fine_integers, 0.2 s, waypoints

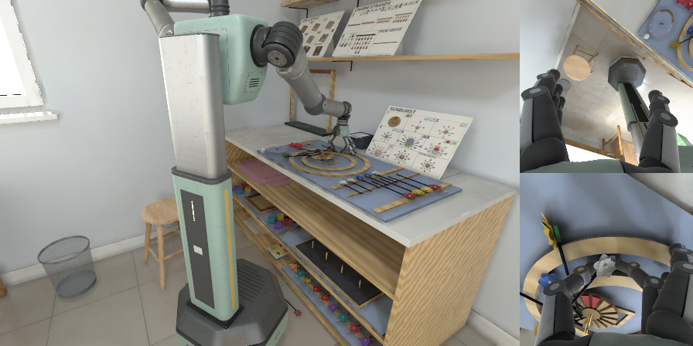R 697 -265 832, -1 5 -100, 1 -100 -5, 26, tips 0 -23 144, 23 91 138, 0 20 145, -23 92 138. L 410 331 1265, 0 0 -100, 0 -100 0, 126, tips 0 76 145, 23 -74 147, 0 -74 147, -23 -74 147. Base. Camera -782 -695 1308, 77 50 -38, 54 -84 -2
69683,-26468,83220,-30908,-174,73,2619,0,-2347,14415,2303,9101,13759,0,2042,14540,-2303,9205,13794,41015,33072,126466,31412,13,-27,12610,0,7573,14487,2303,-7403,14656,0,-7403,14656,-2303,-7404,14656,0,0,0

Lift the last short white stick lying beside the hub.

69603,-26449,83035,-30847,-158,121,1142,0,-2077,14354,2303,8723,13984,0,1682,14412,-2303,9267,13773,41031,33058,126465,31426,13,-41,12610,0,7574,14486,2303,-7403,14656,0,-7403,14656,-2303,-7404,14656,3,-2,1
